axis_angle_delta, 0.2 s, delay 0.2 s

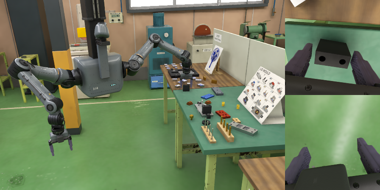R 363 -393 782, 0 0 -100, 0 -100 0, 94. L 60 751 865, 0 0 -100, 53 85 0, 76. Base. Camera 1660 -510 1574, -83 43 -36, 47 88 -4

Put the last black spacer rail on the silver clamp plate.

left position: 0.0 0.0 0.0; rotation: -0.05 0.04 1.00 0.2; gripper: 3.6
base: 0.0 0.0 0.0
